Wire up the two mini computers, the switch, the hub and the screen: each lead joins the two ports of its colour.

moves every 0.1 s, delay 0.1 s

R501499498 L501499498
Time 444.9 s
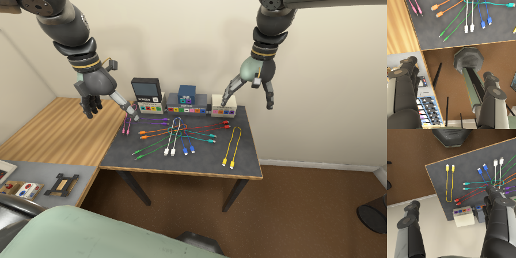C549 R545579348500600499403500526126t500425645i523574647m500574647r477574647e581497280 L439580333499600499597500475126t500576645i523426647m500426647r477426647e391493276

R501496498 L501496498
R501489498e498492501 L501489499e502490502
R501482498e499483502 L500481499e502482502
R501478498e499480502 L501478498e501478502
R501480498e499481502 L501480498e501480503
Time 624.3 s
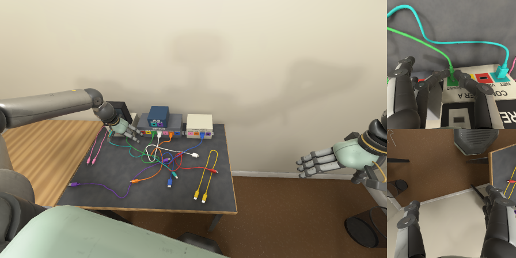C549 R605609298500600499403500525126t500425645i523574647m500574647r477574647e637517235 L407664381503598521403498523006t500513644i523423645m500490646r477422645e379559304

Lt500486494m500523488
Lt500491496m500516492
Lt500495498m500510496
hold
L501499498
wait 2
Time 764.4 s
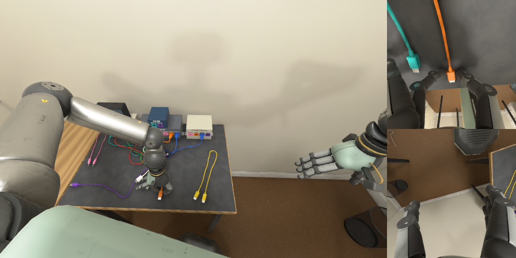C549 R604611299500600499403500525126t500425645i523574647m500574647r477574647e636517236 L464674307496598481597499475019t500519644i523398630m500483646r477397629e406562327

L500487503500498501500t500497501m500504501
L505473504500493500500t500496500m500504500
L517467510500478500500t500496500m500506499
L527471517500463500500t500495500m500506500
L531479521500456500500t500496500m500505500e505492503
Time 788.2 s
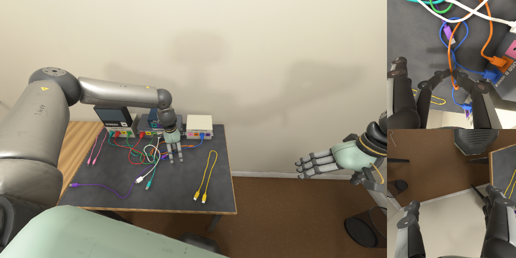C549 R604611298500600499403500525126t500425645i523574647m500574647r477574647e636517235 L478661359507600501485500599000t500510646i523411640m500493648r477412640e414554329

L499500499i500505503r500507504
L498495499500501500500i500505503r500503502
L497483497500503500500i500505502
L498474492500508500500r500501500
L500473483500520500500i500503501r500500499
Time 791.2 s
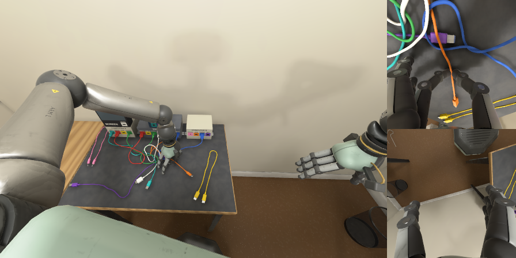C549 R604610298500600499403500525126t500425645i523574647m500574647r477574647e636517235 L477673345504600495578500562000t500510646i523419644m500493647r477419643e416556330

L500497499t500512500i500487491m500487500
L500494499t500510500i500489492r500490493
L500482499500499500500t500504500m500495500r500493495
L502469498499498500500m500499500r500494495
L511460490499496499500
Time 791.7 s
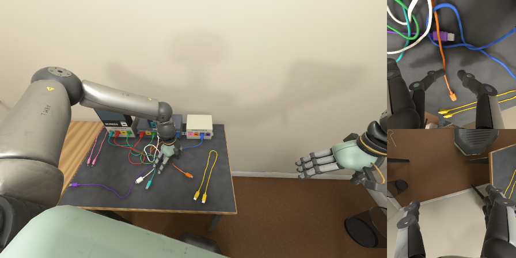C549 R604610298500600499403500525126t500425645i523574647m500574647r477574647e636517235 L477667344504600495578500563023t500521645i523398630m500480647r477399631e415554330

L523461479499494499500
L533484470499493499500e518494507
L538510467498493499500e529510511
L528529475498495499500e527521509
L514535487
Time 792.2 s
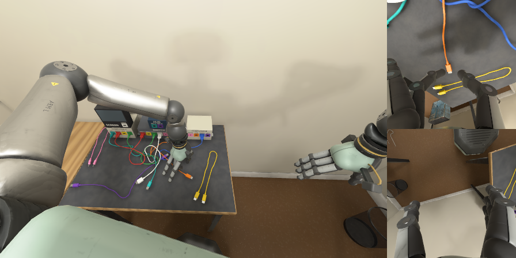C549 R604612298500600499403500525126t500425645i523574647m500574647r477574647e636517236 L492661332507600493570500571023t500521645i523398630m500480647r477397629e421551332

L504522495500499499500i500499499
L500506498
hold
hold
hold
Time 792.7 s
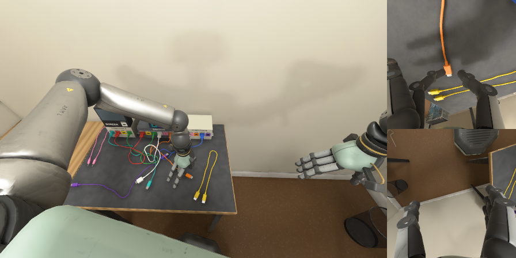C549 R604610298500600499403500525126t500425645i523574647m500574647r477574647e636517235 L494668330508599493569500573023t500521645i523399630m500480647r477397629e425557333

hold
hold
L499499500
hold
hold
L498505495497494499500
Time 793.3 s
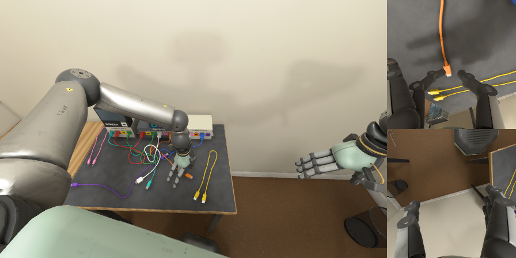C549 R604610298500600499403500525126t500425645i523574647m500574647r477574647e636517235 L494668330508599493569500573023t500521645i523399630m500480647r477397629e425557333

L496510491494489499500
L496511492496492499500
L497509497
L498508499
L499507499
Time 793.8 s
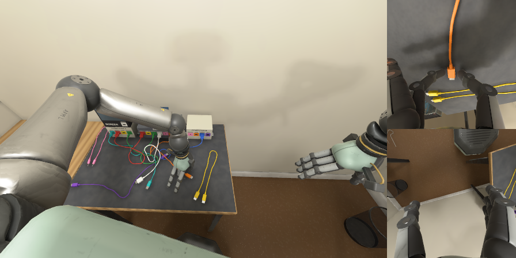C549 R604610298500600499403500525126t500425645i523574647m500574647r477574647e636517235 L493673327510599488561503579023t500521645i523399630m500480647r477397629e423561332

L500505499
hold
L499502498499500500500
hold
Lt500502501
L498502498t500500501m500502500
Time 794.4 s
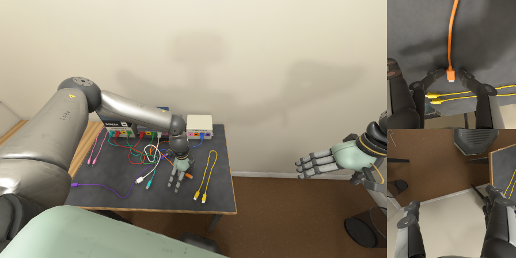C549 R604610298500600499403500525126t500425645i523574647m500574647r477574647e636517235 L494674328511599488561503579022t500520644i523399630m500480647r477397629e423562332

L498505498t500496501m500505500
L498507499m500505500
L496507498t500496501m500505500
L495507497t500496501m500505500
Lt500501500m500501499
L494507497t500495498i500500499m500510496r500502502
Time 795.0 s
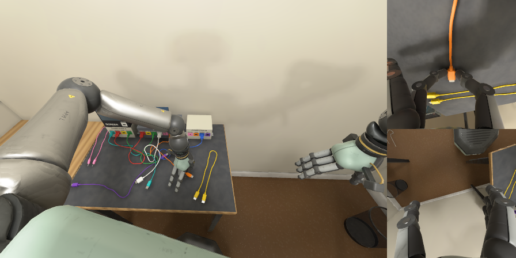C549 R604611298500600499403500525126t500425645i523574647m500574647r477574647e636517235 L494674329512599489561502579014t500516645i523399630m500485647r477397629e423562333

L494506497t500489496i500503502m500518492r500505504
L494502497t500485494i500506505m500523489r500506505
L494495497i500506505m500521490r500506505
L497489498t500485494i500505503r500506505
L500489499i500504502r500507505
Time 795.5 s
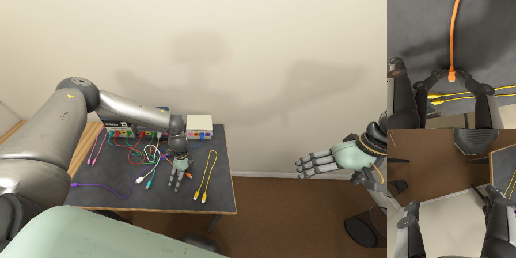C549 R604610298500600499403500525126t500425645i523574647m500574647r477574647e636517235 L492674328511599488561503579010t500516644i523406637m500488646r477403633e422562332

Lt500490496i500503502m500514494r500507505
Lt500494498i500507504m500508497r500507504
L499499499r500507504
Li500505503r500507504
L499502499501500499500i500504502r500507504
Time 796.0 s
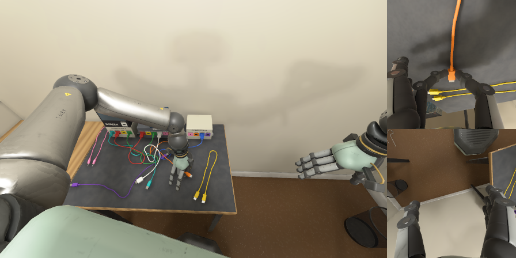C549 R604610298500600499403500525126t500425645i523574647m500574647r477574647e636517235 L493671328510599488561504579011t500516644i523415642m500487646r477413640e422560332

L499504499501501498500i500504502r500507504
L499505499
L499505500
hold
Li500502501
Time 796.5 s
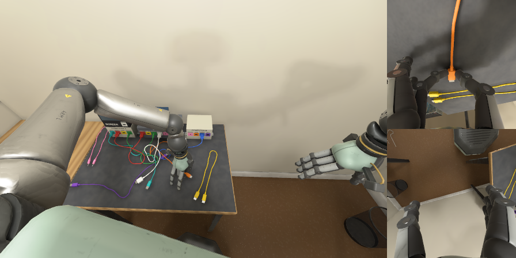C549 R604610298500600499403500525126t500425645i523574647m500574647r477574647e636517235 L493673328512599488562502579011t500516644i523419644m500487646r477421645e421562332

hold
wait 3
L499500499
hold
hold
hold
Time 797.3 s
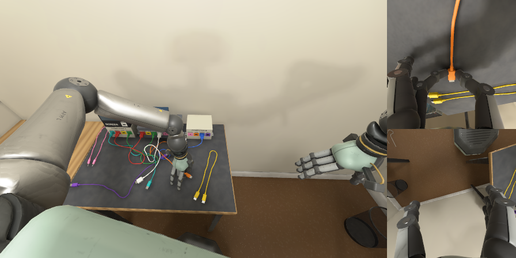C549 R604610298500600499403500525126t500425645i523574647m500574647r477574647e636517235 L493674328512599488561502579011t500516644i523421645m500487646r477422645e421562332

Lt500496499m500504499
Lt500499500m500501500
Lt500501500m500499500
hold
Lt500501500m500499500
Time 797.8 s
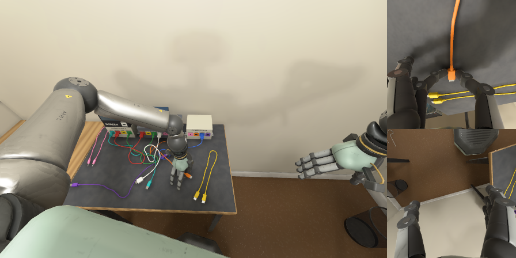C549 R604610298500600499403500525126t500425645i523574647m500574647r477574647e636517235 L493674328512599488561502579014t500517645i523421645m500485647r477422645e421562332

Lt500502500
Lm500499500
hold
Li500489494m500498500r500488493
Lt500501500i500486492m500498500r500486492
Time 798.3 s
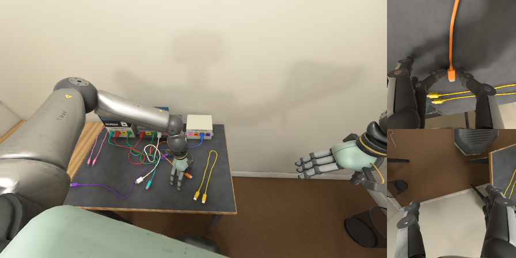C549 R604610298500600499403500525126t500425645i523574647m500574647r477574647e636517235 L493674328512599488561502579017t500519645i523421645m500484647r477421645e421562332

L499499499500501500500i500486492m500498500r500486492
L499500498500503499500i500489492r500487491
L499500498500504499500i500491493r500490492
L498500498500505500500i500492493r500495495
L498500499500504500500r500496496
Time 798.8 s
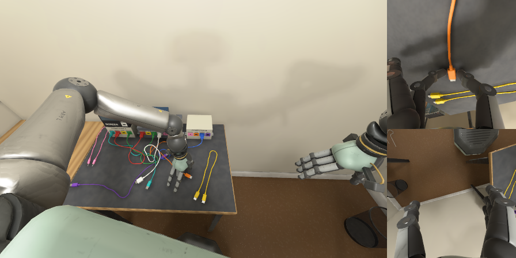C549 R604610298500600499403500525126t500425645i523574647m500574647r477574647e636517235 L492674327512599488565502576020t500520645i523402633m500482647r477402634e421562332

L499500499r500495496
hold
Li500499499
Lr500496497
L499502499t500497500m500503500
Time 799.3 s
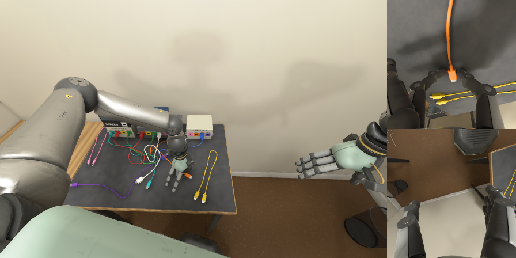C549 R604610298500600499403500525126t500425645i523574647m500574647r477574647e636517235 L492674327512599487567502574020t500520645i523398629m500482647r477399631e421562332

L498506499t500495500m500505500
L497508499
L496508499t500496500m500505500
Lt500498500m500504499
L495508499t500493497i500503503m500513495r500504503
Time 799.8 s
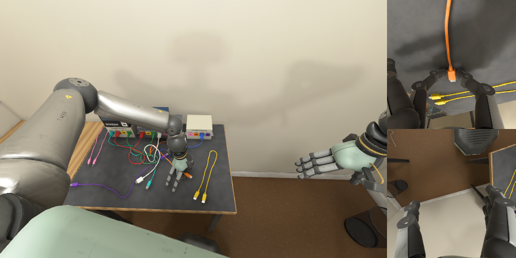C549 R604611298500600499403500525126t500425645i523574647m500574647r477574647e636517236 L493674328513599488567500574015t500517645i523398629m500484647r477397629e421562332

L495507499t500487494i500505505m500521490r500506505
L494505498t500485494i500506505m500523489r500506505
L494499498i500506505r500506505e502495501
L495491498t500486495i500506505m500521490r500506505e501491501
L499488499t500489496i500507505m500517493r500507505
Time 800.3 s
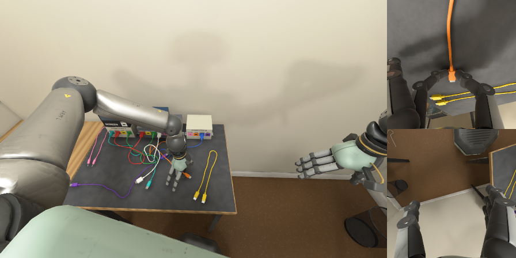C549 R604610298500600499403500525126t500425645i523574647m500574647r477574647e636517235 L491674328512599488567501574010t500515644i523404635m500488645r477405635e421561332

Lt500493497i500507505m500510496r500507504
L499498499t500495498m500508497r500507504
Li500505503r500507504
Lr500507504
L500491501500499500500t500494498i500503502m500509497r500507504
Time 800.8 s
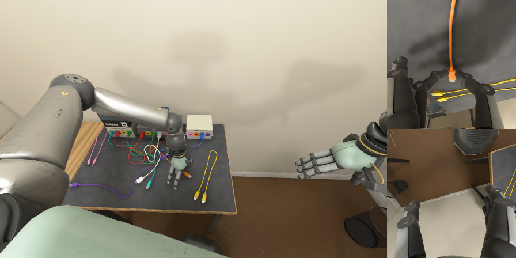C549 R604611298500600499403500525126t500425645i523574647m500574647r477574647e636517235 L491671328512599487567502574012t500516644i523413641m500487646r477415642e420560332

L500475503500497500500i500503502
L501466515500489499500
L502466532500476499500t500493498i500501500r500502501
L502471546500465499500
L502475553500457499500t500492497m500511496
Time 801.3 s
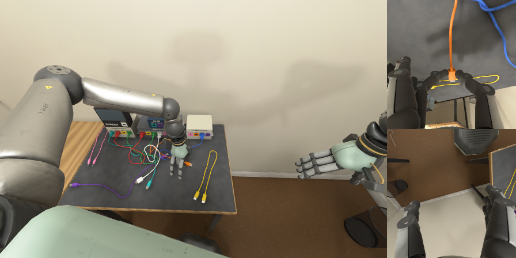C549 R604610298500600499403500525126t500425645i523574647m500574647r477574647e636517235 L492657338515598491545501589012t500516644i523416643m500487646r477421645e416554331

L499480553500455499500t500490496i500503501m500513494e500494500
L495482555500454500500t500489495i500504502m500516493
L494485554501456500500t500487495i500504502m500518492
L494488556501459499500t500486494i500504502m500520491
L497495551501470499500t500484493m500522489
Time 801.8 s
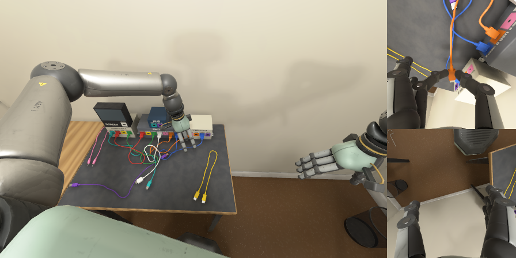C549 R604610298500600499403500525126t500425645i523574647m500574647r477574647e636517235 L491648369517598506462501593010t500515644i523419644m500488646r477421645e417551331

L502503542501482500500
L504506527501492501500m500522489
L502502511t500490496i500501500m500513494r500501500
L500500501t500490496m500513494
Lt500505503i500476484m500492505r500476484
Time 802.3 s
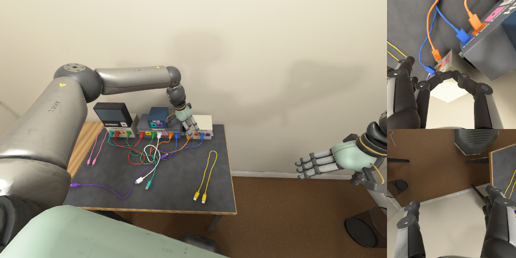C549 R604611298500600499403500525126t500425645i523574647m500574647r477574647e636517234 L492649385515598510441501581000t500509642i523422645m500497642r477422645e426554333

Lt500502503i500475484m500496505
Lt500500502m500498503
Lt500497501m500502501
Lt500496500m500504500
Lt500495500
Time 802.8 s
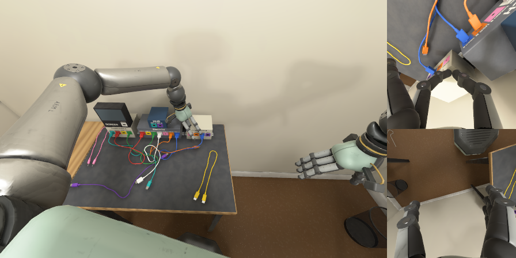C549 R604611298500600499403500525126t500425645i523574647m500574647r477574647e636517235 L492649385515598510441501581000t500510645i523398630m500493646r477398630e426554333

Lt500495498i500501501m500508497r500500501
Lt500493497i500506505m500510495r500506505
L498500491500502500500t500496498m500508496
L496502475499506502500t500501499i500502502m500501498r500501500
L494508461498512504500t500506500i500497497m500493500r500496497
